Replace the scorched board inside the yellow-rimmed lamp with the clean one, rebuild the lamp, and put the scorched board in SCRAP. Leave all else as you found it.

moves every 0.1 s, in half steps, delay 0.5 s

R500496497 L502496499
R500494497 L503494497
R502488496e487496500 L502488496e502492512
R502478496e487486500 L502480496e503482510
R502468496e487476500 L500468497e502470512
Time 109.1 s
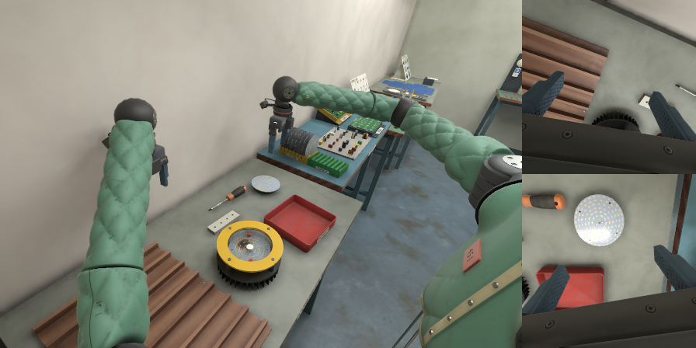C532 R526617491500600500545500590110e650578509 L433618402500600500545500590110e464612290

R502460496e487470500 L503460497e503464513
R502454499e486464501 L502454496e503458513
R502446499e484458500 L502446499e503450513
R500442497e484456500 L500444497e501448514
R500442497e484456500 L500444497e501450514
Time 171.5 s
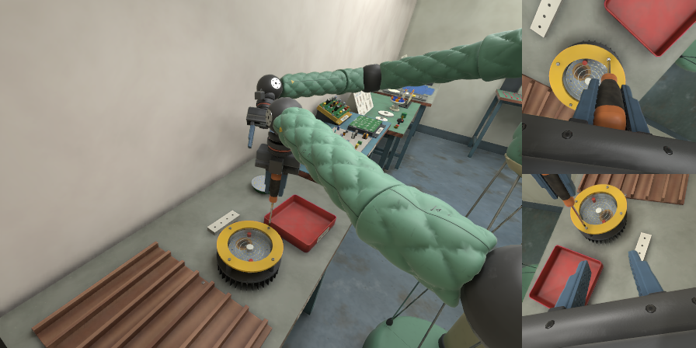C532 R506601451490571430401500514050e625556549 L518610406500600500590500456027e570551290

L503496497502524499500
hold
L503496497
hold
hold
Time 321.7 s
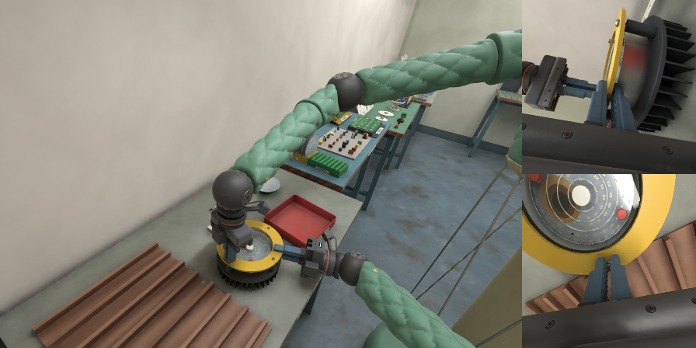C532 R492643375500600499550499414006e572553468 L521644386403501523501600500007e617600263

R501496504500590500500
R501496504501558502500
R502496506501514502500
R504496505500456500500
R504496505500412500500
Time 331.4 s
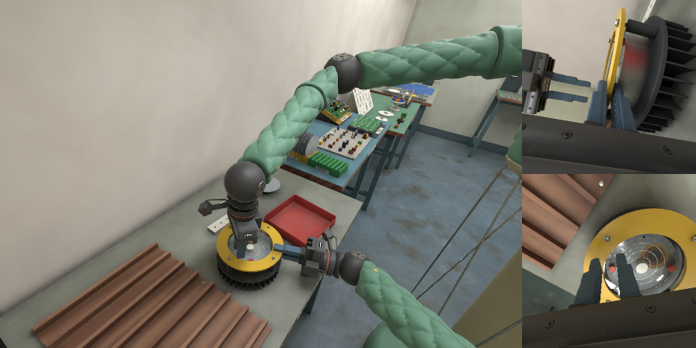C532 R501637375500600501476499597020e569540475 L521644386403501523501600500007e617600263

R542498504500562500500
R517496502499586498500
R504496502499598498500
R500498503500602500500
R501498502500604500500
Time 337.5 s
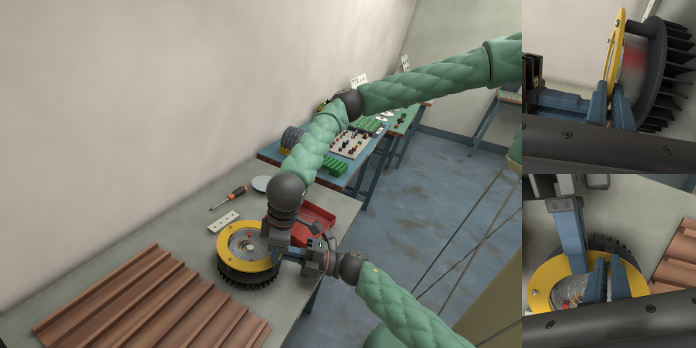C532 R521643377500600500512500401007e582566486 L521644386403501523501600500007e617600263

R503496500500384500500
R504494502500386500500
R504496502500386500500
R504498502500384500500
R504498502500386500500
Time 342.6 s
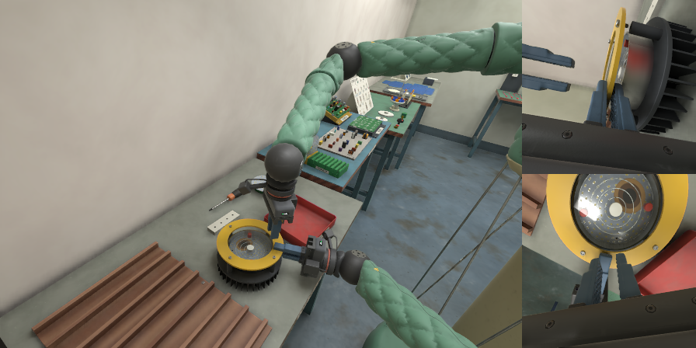C532 R518630391500600500484500599020e575534499 L521643386403501523500600500007e617600263

R489492578500538500500
R489492578500538500500
R489492578500538500500
R491492574501542502500
R495494548503558500500e510504512
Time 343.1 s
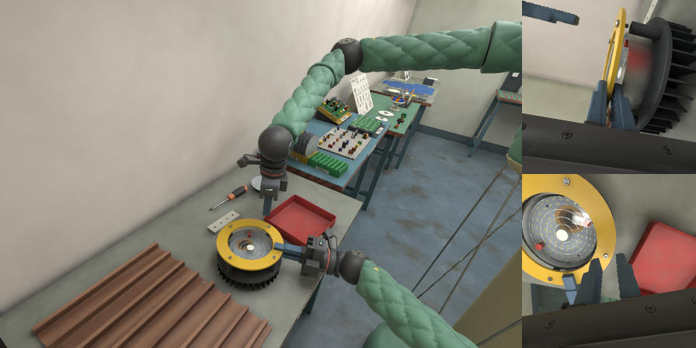C532 R514629412500600500518500598020e582532513 L521643386403501523500600500007e617599263

R500496516500576500500e499510496
R500496497500584500500e496516488
R502496496500588500500
R503496497500590500500
R503498500500582500500
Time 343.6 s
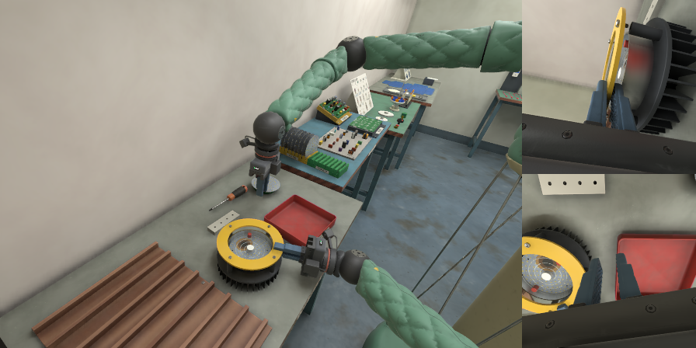C532 R511627432500600500553500585020e589532524 L521643386403501523500600500007e617599263

R501496502500552500500
hold
R503498497500504500500
hold
hold
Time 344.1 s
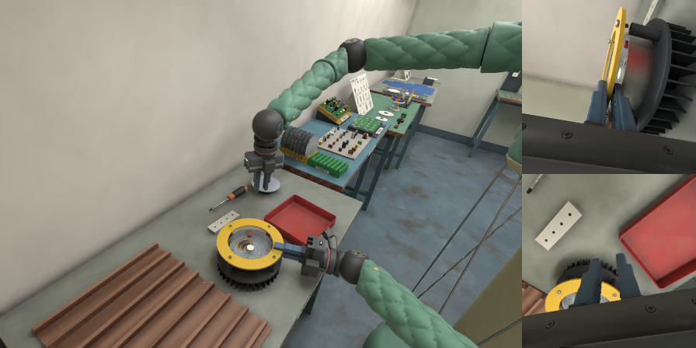C532 R511627432500600500597500524020e590535524 L521643386403501523501600500007e617599263

hold
hold
hold
R502498496
hold
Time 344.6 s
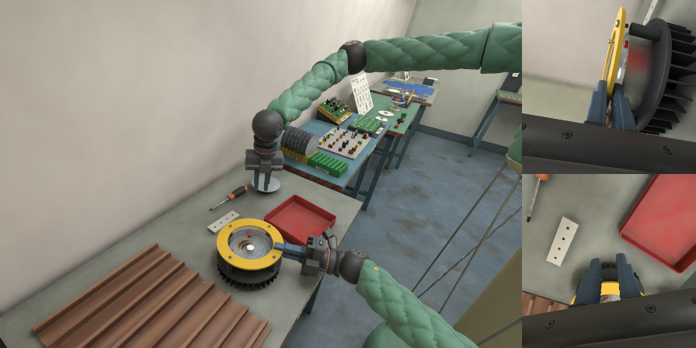C532 R510627432501600500600499508020e590535524 L521643386403501523501600500007e617599263

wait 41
L502476499
L500452497e485486494
Re490500488 L495422494e479472484
L487412484e481466477
L464424459e485460469
L446456436e487460464
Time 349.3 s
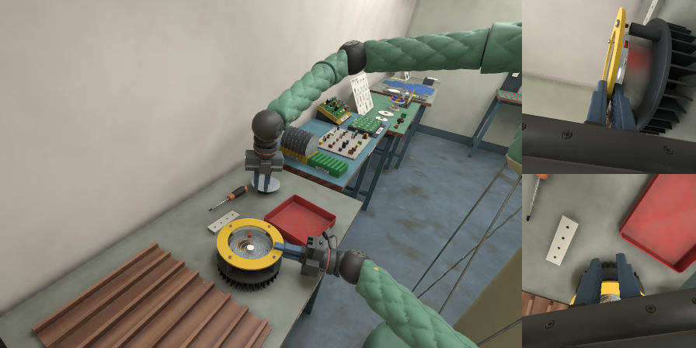C532 R510628432501600500600499508020e590535524 L521643386403501523501600500007e617599262

L432476419e489462465
R502496499 L430486420e492466471
L431490422e494470477
L430490420e494472479
L433490420e493474482
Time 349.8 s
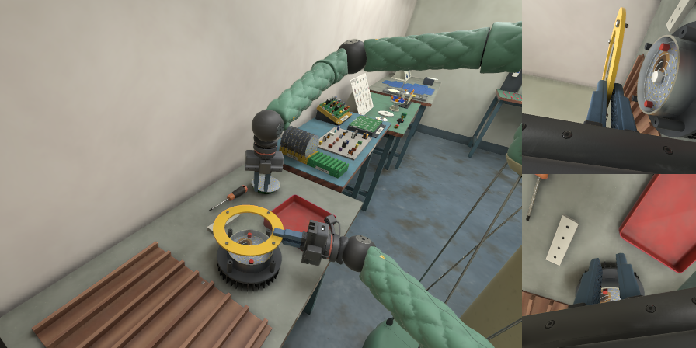C532 R510628432501600500600499508020e590534524 L517627383403501523501600500007e614592256

R506496495 L430488420e491476486
R513492461 L430490420e490478490
R521490424 L431492422e489480493
R525492400 L431490422e487484497
R526494399 L431490422e486486501
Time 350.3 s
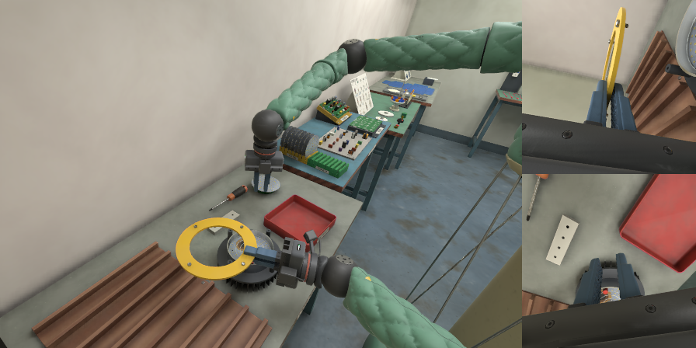C532 R510628432501600500600499508020e590534524 L497624360403501523501600500007e614580245

R529496396 L432490419
R527498400 L436486428
R527514406 L461488455
R522532423 L490494488
R516562453
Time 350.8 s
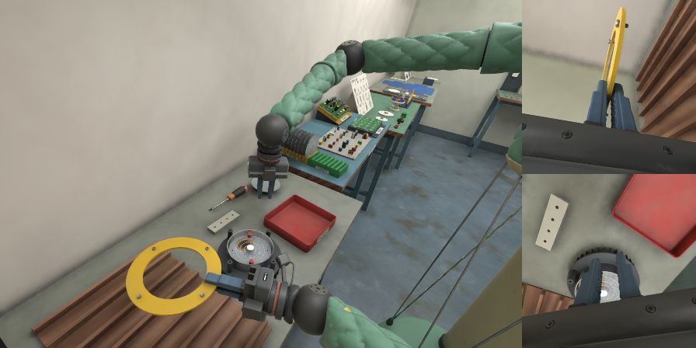C532 R514627416501600500600499508020e584536514 L478622339403501523501600500007e612574240

R507580484
R503560500
hold
hold
R504496502
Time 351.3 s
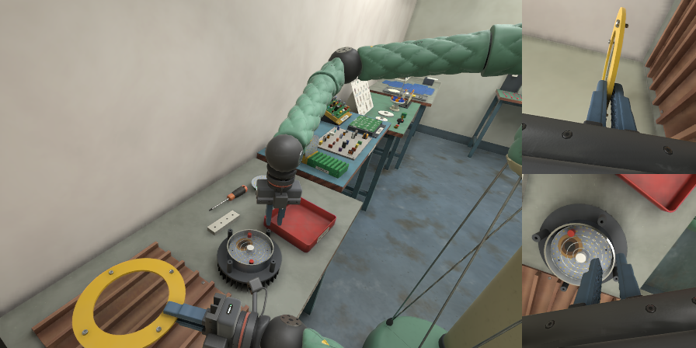C532 R520630394501600500600499508020e578540501 L467622326403501523501600500007e612572239

hold
hold
R501498504
R501498507
hold
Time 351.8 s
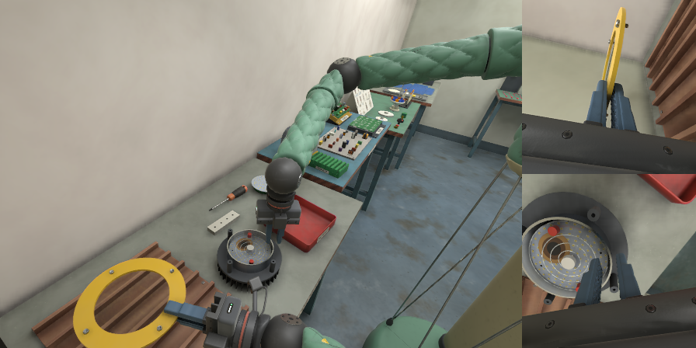C532 R521642391501600500600499508020e578546497 L467622326403501523501600500007e612572239

hold
hold
hold
hold
hold
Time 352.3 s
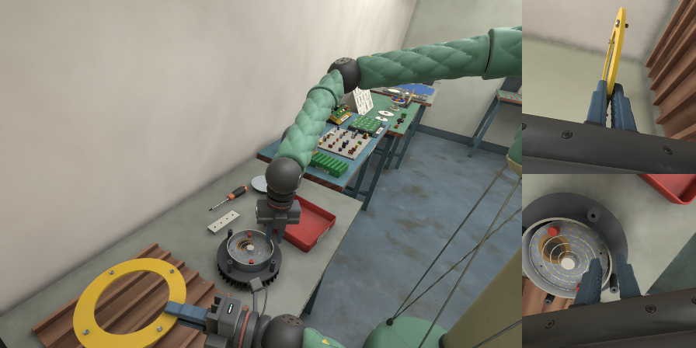C532 R520642392501600500600499508020e578546498 L467622326403501523501600500007e612572239

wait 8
R506514501
R507530499
R506534501
R503522500
R501510502
hold
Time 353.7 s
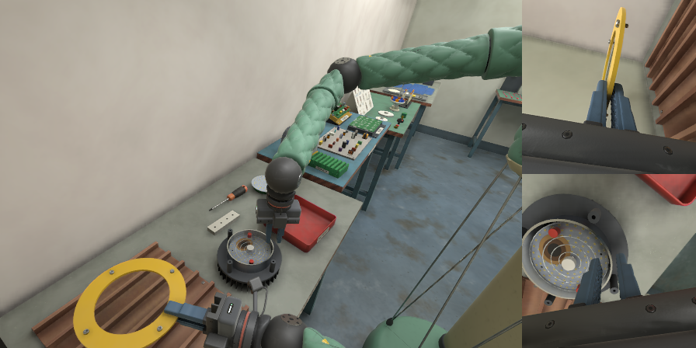C532 R521643392501600500600499508020e579547498 L467622326403501523501600500007e612572239

hold
R503496500500500500480
hold
hold
hold
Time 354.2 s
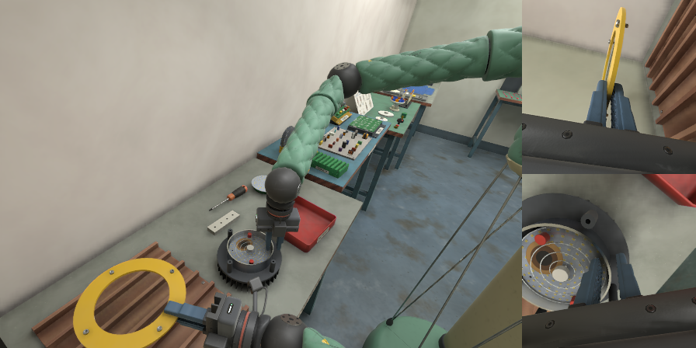C532 R521649392501600500600499508020e579550496 L467622326403501523501600500007e612572239

hold
hold
hold
R503478503
R503462503
R501452502
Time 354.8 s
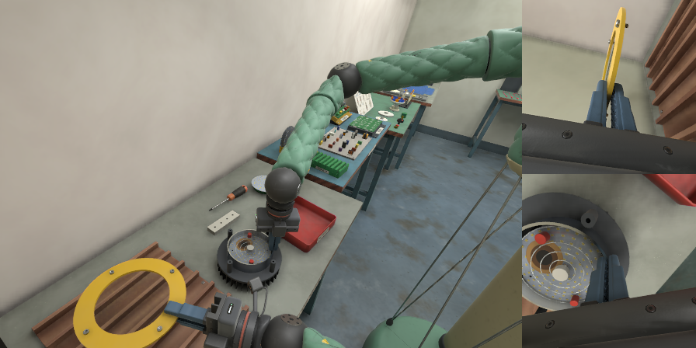C532 R521649391501600500600499508002e579550496 L467622326403501523501600500007e612572239

R504454505
R505454532
R505458563
R505472589e521480555
R508488599e528484560
R509498603
R508498602
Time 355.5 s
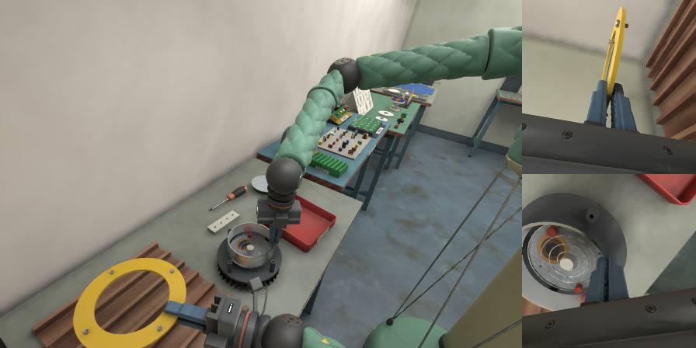C532 R521639392501600500600499508002e579545500 L467622326403501523501600500007e612572239

R505498604
R506498603
R508498605
R509496603
R508498602e537490545
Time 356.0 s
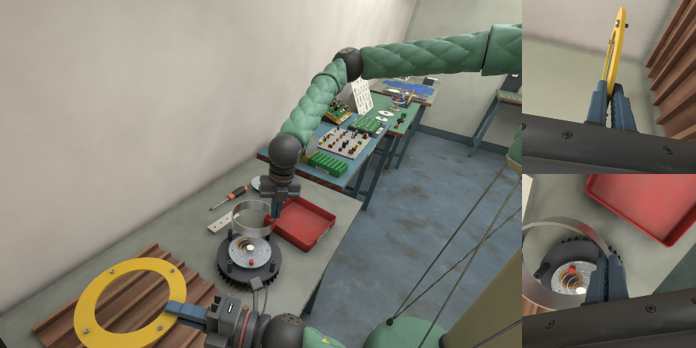C532 R522635413501600500600499508002e586540516 L467622327403501523501600500007e612572239

R507508600e534492539
R505538573
R504572543501500502500
R504596517
R500592503
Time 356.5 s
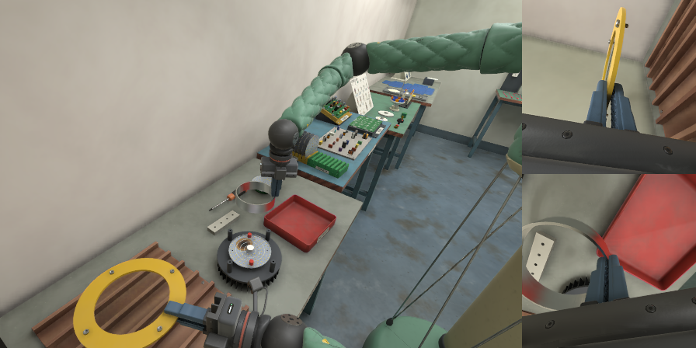C532 R523635443501600500600499508002e601536537 L467622326403501523501600500007e612572239

R503564497
R504526499
R503510500
R503508500
hold
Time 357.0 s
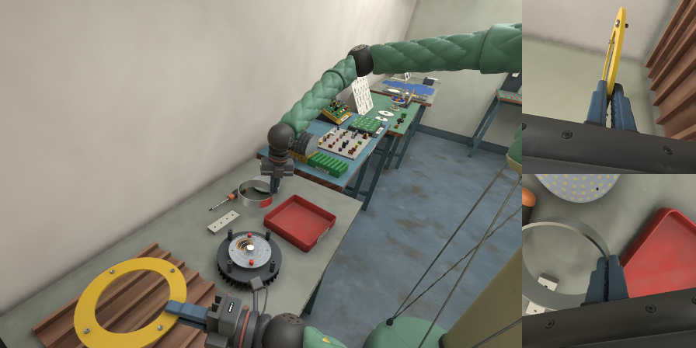C532 R524652456501600500600499508002e604543538 L467622327403501523501600500007e612572239

hold
hold
hold
R503498500500500500516
hold
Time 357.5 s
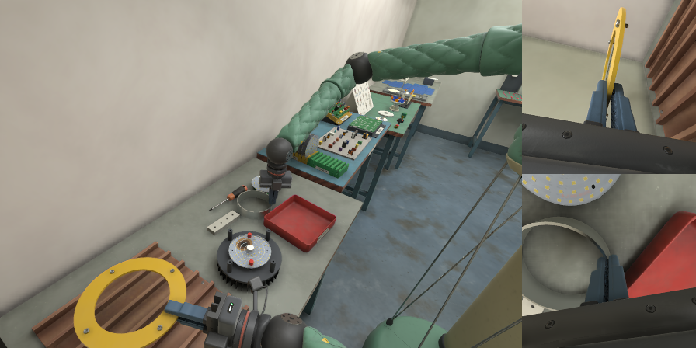C532 R524659456500600500600500508002e604546536 L467621327403501523501600500007e612572239

hold
hold
hold
hold
hold
hold
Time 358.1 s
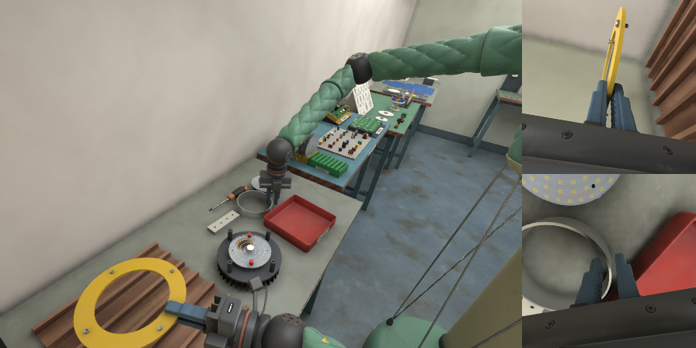C532 R524659456500600500600500508018e604546536 L467622327403501523501600500007e612572239

hold
R502498499
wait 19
R503486500
R503468500
R502434499e493474503
R500410490e487462503
R490414456
R484442423500500500503
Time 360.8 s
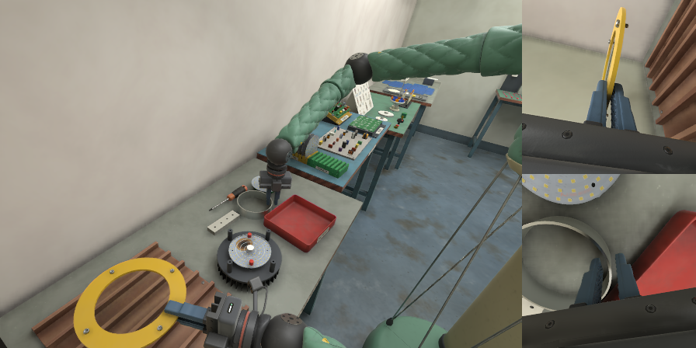C532 R524659456500600500600500508018e604546536 L467622327403501523501600500007e612572239

R478470400
R474488392500500500504
R475496389
R477496392e440520407
R480496395e442514406
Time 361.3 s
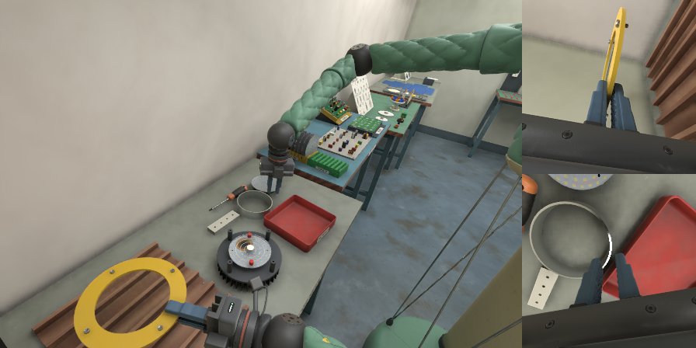C532 R522641447500600500600500508018e600538536 L467621327403501523501600500007e612572239

R480496395500500500503
R478496394
R477496395
R477498395
R477500395498500501503
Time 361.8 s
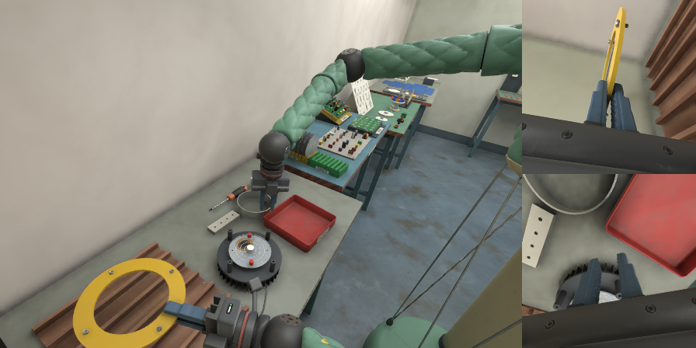C532 R515640419500600500600500508022e586541516 L467622326403501523501600500007e612572239

R479506401
R483512416
R490508449
hold
R503498503
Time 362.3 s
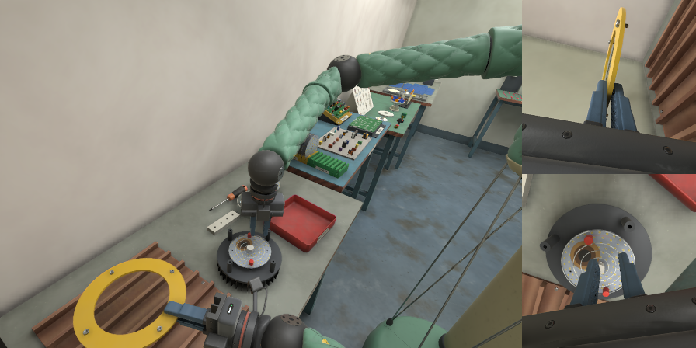C532 R509640390501600500600499508028e576545491 L467622326403501523501600500007e612572239

hold
hold
hold
hold
hold
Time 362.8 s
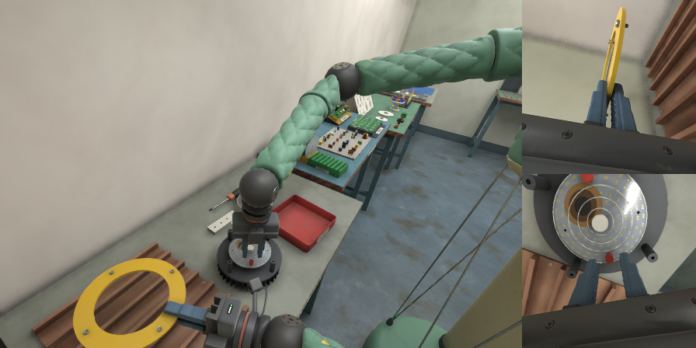C532 R506643379501600500600499508028e573547480 L467622326403501523501600500007e612572239

hold
hold
hold
hold
hold
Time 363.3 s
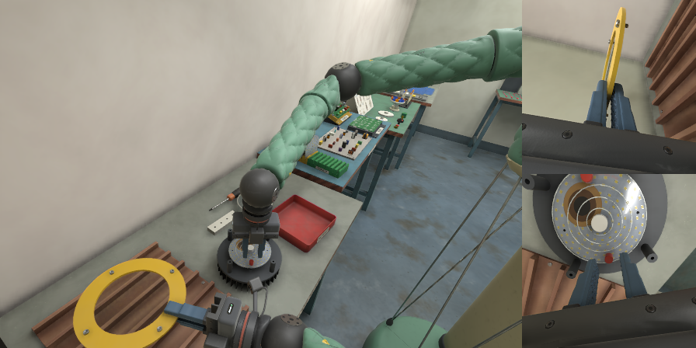C532 R506643378500600500600500508028e573548480 L467622326403501523501600500007e612572239

hold
R501514502
R500530503
R503536503
R501526502
R501512502
hold
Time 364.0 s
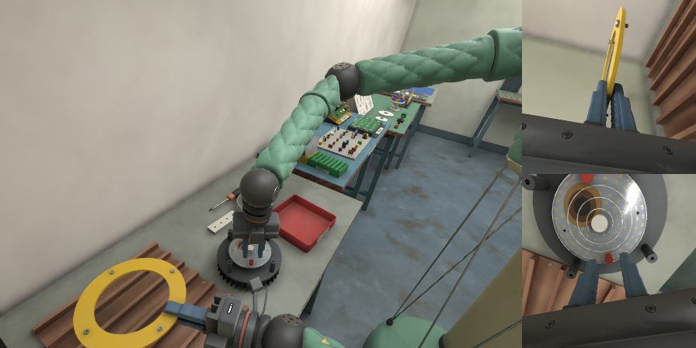C532 R506644379500600500600500508028e573548480 L467622326403501523501600500007e612572239

R503500503
hold
hold
R503500503500500500472
hold
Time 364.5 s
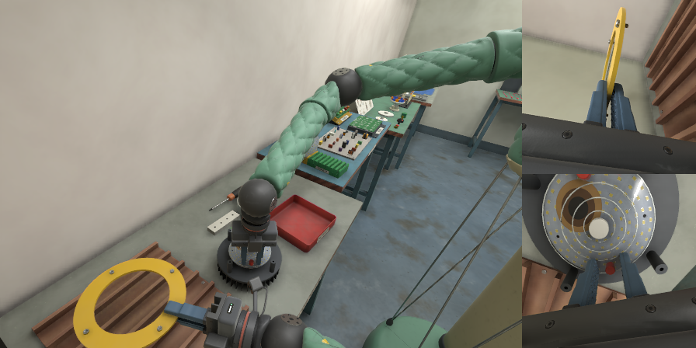C532 R506650378500600500600500508028e573551478 L467622326403501523501600500007e612572239

hold
hold
hold
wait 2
R503500503492500499500
R503498503482500499500
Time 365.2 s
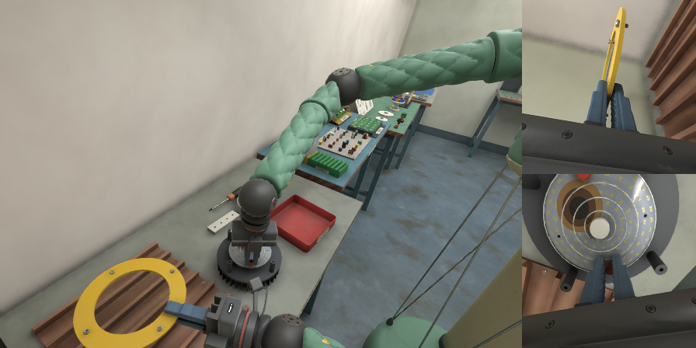C532 R506650378500600500600500508011e573551478 L467622326403501523501600500007e612572239

R504498505476500499500
R504498505477500498500
R503494503486500499500
R503490503494500499500
hold
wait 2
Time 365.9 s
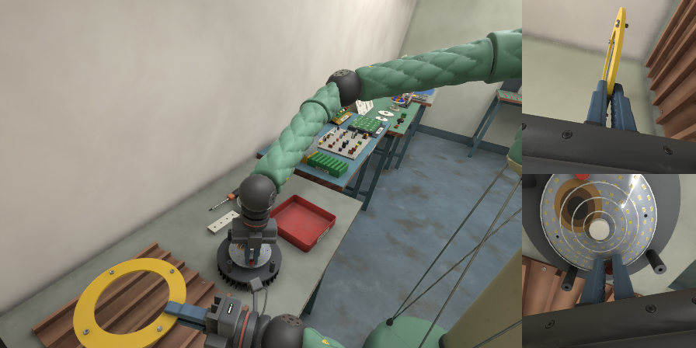C532 R506649378501599487600500508011e577555485 L467622326403501523501600500007e612572239

hold
hold
hold
R502496506
hold
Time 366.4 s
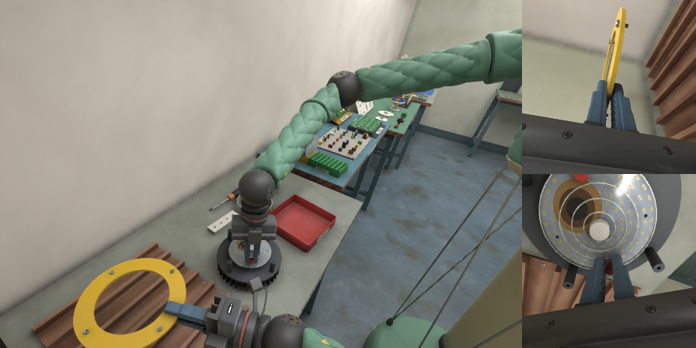C532 R506649379502598483600500508011e577555486 L467622326403501523501600500007e612572239

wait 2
R504488505
R499478506
R477460513503500500500
R452450521506500501500
R421460530508500501500
R408486536511500501500
R399496541513500503500
R398496542513500503500
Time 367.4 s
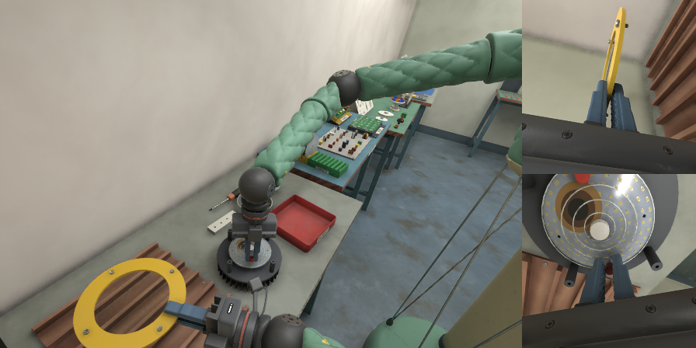C532 R505646379502599483600500508011e577553487 L467622327403501523501600500007e612572239

R400502542513500503500
R406512540513500503500
R428532532510500502500
R449552523507500502500
R475558517
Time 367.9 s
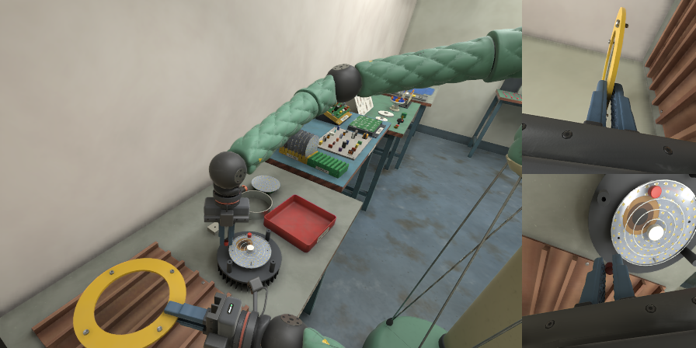C532 R485640387502600490600499508011e572548477 L467622326403501523501600500007e612572239

R495548509
R503540507
R508536504
R514526504
R515512503
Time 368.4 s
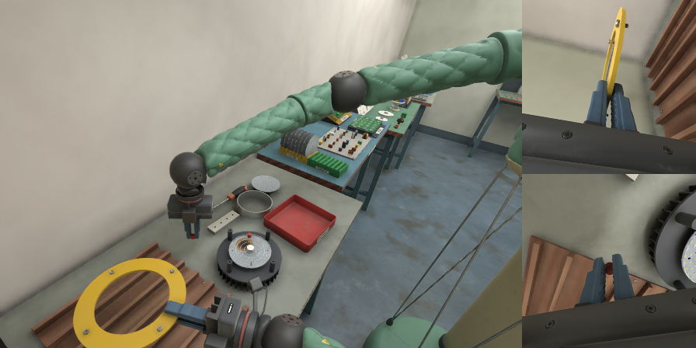C532 R462649395502600499600498508011e570551450 L467622326403501523501600500007e612572239

R514500504
hold
hold
hold
hold
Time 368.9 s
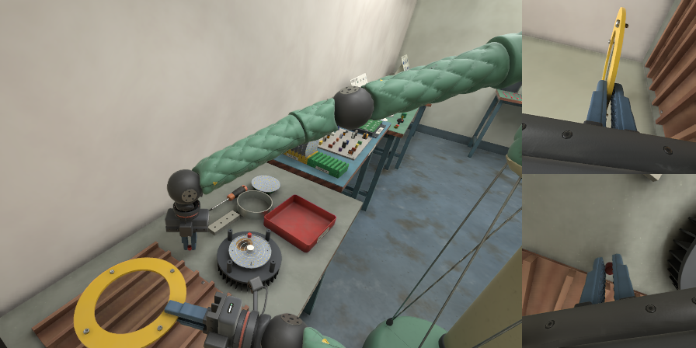C532 R461660396501600500600499508011e572557441 L467622326403501523501600500007e612572239

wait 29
R515492503500498500500
R520496525501500502500
R525498537
R524498542
R527500540
R533504550
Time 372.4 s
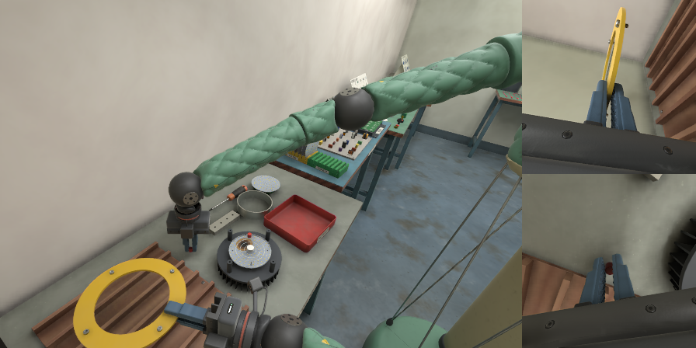C532 R462661396501600500600499508011e572557442 L467622326403501523501600500007e612572239

R529502539
R515498519
R504494502500498500500
hold
R504496502
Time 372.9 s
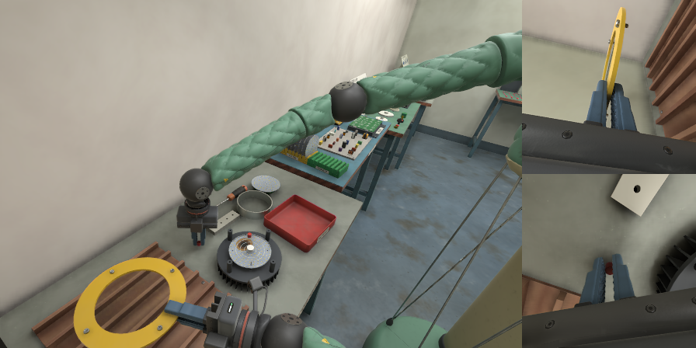C532 R468662406500600500600500508011e572557462 L467622327403501523501600500007e612572239

hold
hold
R503500503
R504504502
R504508502
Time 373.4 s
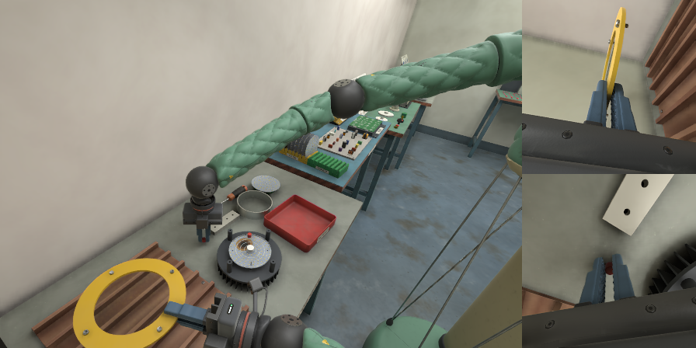C532 R469662408500600500600500509011e573557465 L467622326403501523501600500007e612572239

R504508502
R503504500
hold
hold
hold
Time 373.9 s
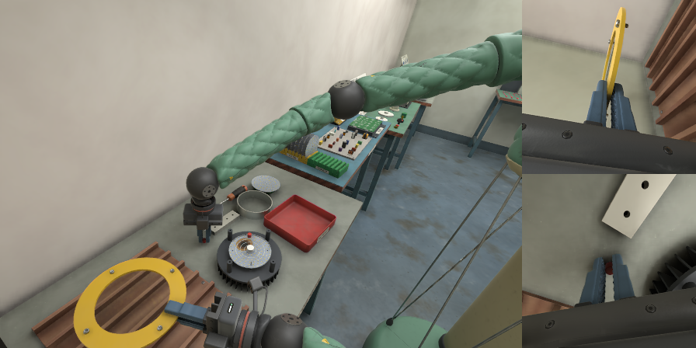C532 R469664408500600500600500509011e573558464 L467622327403501523501600500007e612572239

hold
hold
R503494500
hold
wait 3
R504496502498500501517
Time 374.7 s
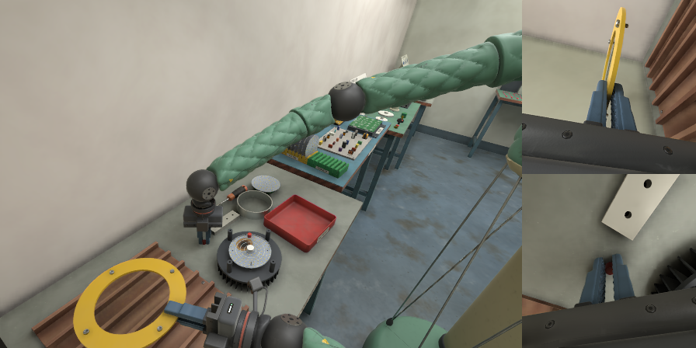C532 R469665408500600500600500509011e573558463 L467622326403501523501600500007e612572239

hold
hold
hold
hold
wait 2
R504482502
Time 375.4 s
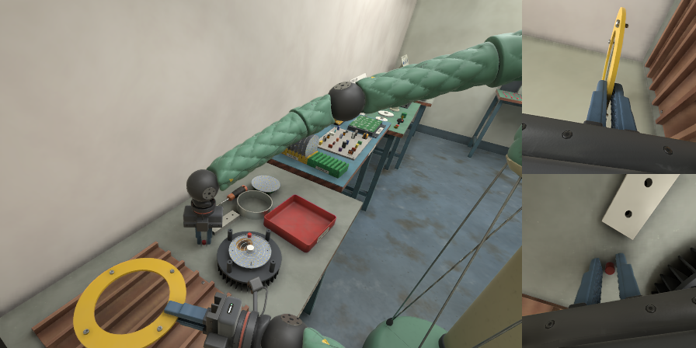C532 R469665408500600500600500509028e573558463 L467622326403501523501600500007e612572239

R504466502
R501434502
R507412502
R522400498
R542410494
R568438489
R590466484
R602486479
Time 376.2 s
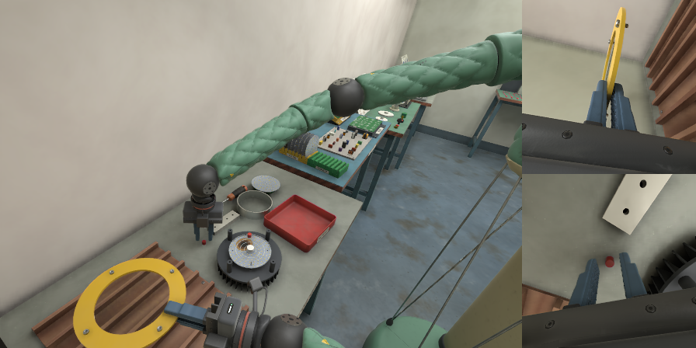C532 R469657408500600500600500509028e572552471 L467622326403501523501600500007e612572239

R602496479
R597508480
R585518485e509512511
R555514492e503512497
R523502497
